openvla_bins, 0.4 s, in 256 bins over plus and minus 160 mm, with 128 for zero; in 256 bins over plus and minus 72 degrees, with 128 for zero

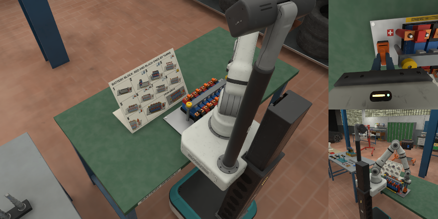R 398 -179 1479, 1 65 76, -75 50 -42, 13. Base. Camera 1117, -1 -65 -76

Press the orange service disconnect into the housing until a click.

127 131 132 128 128 128 14 128 128 128
